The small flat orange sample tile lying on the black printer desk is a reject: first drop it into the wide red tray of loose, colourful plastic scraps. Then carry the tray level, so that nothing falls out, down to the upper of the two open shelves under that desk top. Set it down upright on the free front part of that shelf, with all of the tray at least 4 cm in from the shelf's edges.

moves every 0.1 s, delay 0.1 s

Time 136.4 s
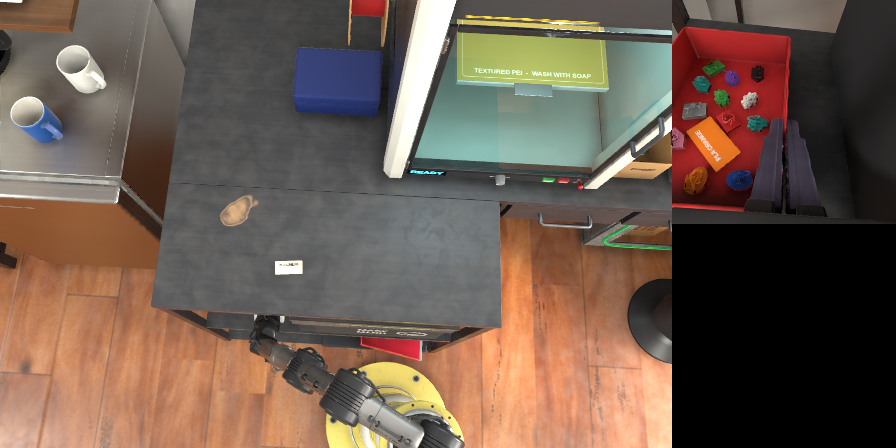C574 R456919329505560580600500494003e483817261

R500503501
R500503501
R500504500
R500504500
R499503500
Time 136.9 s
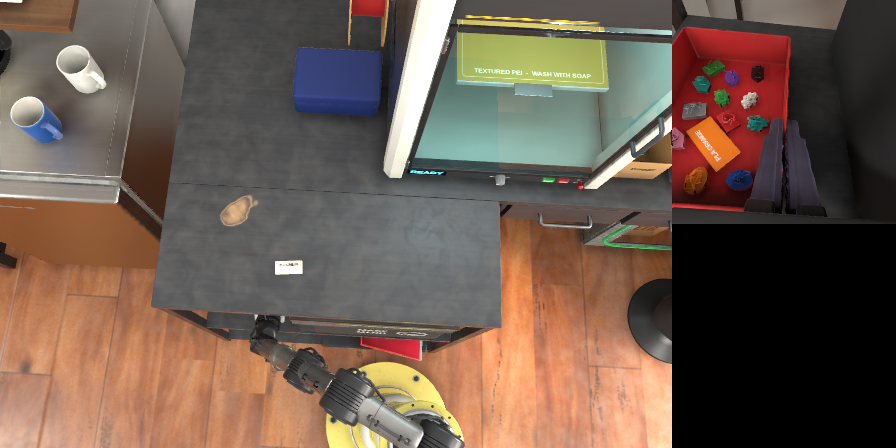C574 R456921330505560580600500493003e483819261

R500504500
R501505499
R501500500
hold
R500500500
hold
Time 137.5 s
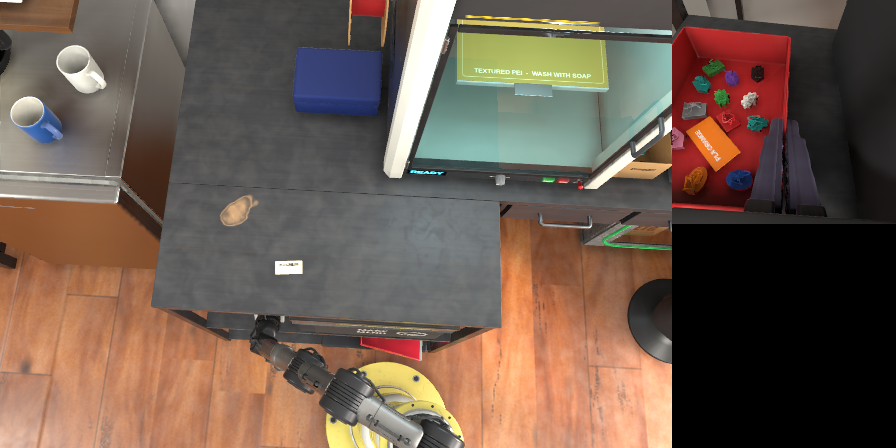C574 R456921330505560580600500494003e483820261

hold
hold
R501500499500500500540
R501500499500500500540
R500500500500500500540
R500500500500500500528
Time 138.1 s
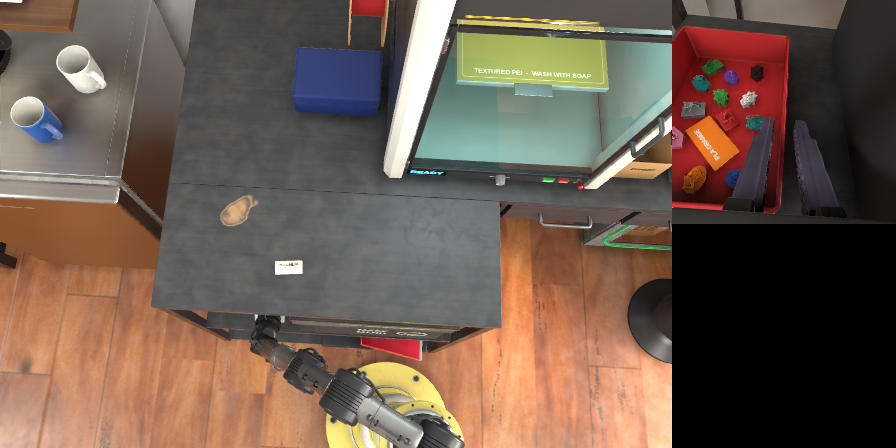C574 R456921330505560580600500493027e483820261

R500500500
hold
hold
hold
R500497497
R500492491
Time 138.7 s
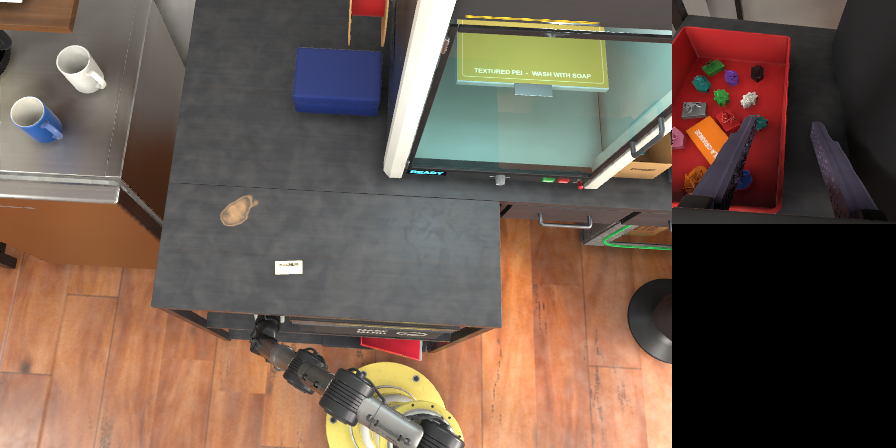C574 R456921330505560580600500493055e483820261

R499487483
R498481474
R498477467500500499500
R497478461
R497482456
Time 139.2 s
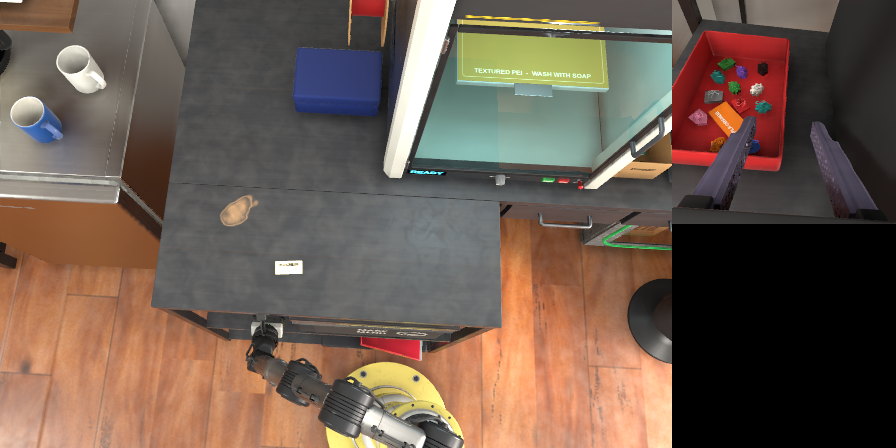C574 R455912316505560580600500494055e480809255

R498488452
R498492451
R498493454
R497494461
R498496472
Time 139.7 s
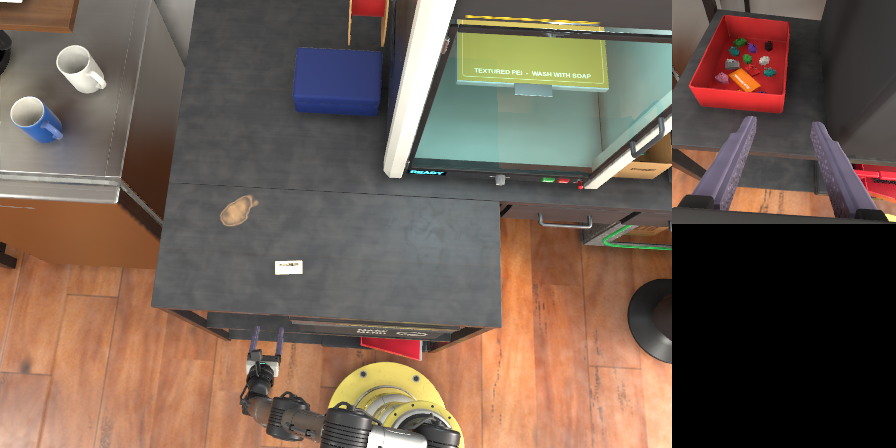C574 R454906291505560580600500494055e476800238

R499498483
hold
hold
hold
R500500500
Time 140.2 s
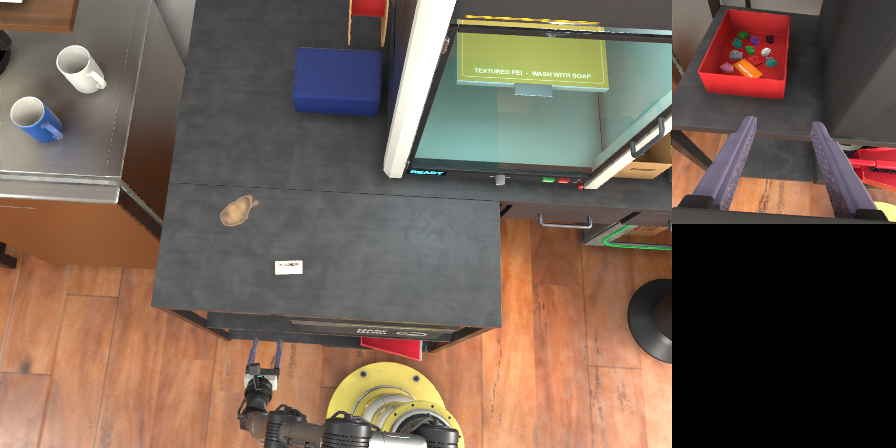C574 R453905285505560580600500494055e475799232

hold
hold
hold
hold
hold
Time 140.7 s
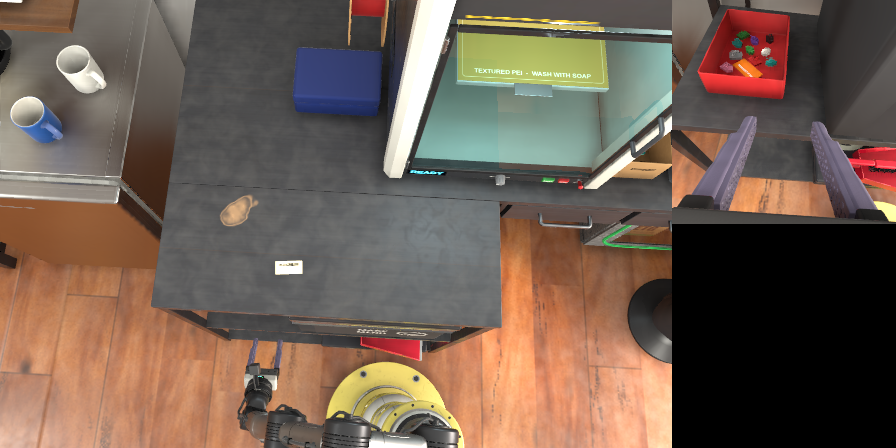C574 R453905285505560580600500494055e475799232

done
